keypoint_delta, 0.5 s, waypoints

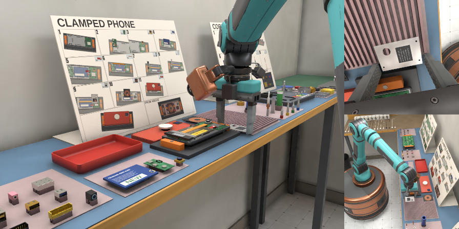R 160 231 803, 0 100 0, 76 0 -64, 73. Camera 248, 0 24 97, 100 1 0

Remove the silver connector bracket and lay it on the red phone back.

R451452461496501503503501498
